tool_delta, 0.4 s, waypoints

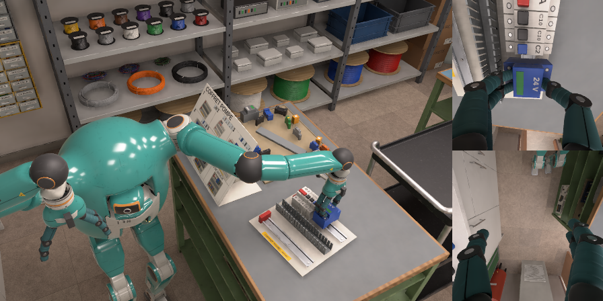R -340 830 587, 0 100 0, 83 0 56, 126, tips 0 -75 146, 12 74 147, -12 74 147. L 384 1120 945, 1 100 -1, 81 0 59, 39, tips 0 28 145, 12 -28 147, -12 -28 146. Base. Camera 1215, 1 67 74, 100 -2 0

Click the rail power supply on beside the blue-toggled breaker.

R500500500 L505500503500500500486t500475491i500520494m500520494 B500500500
